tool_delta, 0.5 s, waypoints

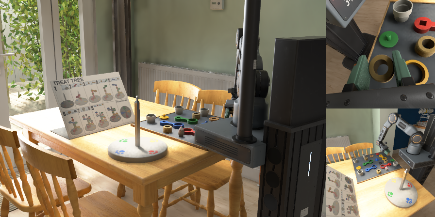R 339 505 1739, -33 50 -80, -92 0 39, 41. Base. Camera 592, 0 25 97, 100 0 0

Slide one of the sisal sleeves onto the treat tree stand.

R638612573515500492490 B500500500
